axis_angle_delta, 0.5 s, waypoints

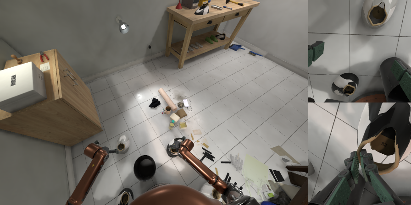R 509 -231 198, 20 29 -94, -52 -78 -35, 6. L 593 316 315, 0 0 -100, 0 -100 0, 138. Head -17 57. Camera 394 -21 1281, 51 -16 -84, -30 -95 0

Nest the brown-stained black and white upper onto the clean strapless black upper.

right position: 1.0 -0.6 -5.8; rotation: -0.01 0.13 -0.99 7.9; gripper: 0.0
left position: 0.0 0.0 0.0
head: 0.1 0.0
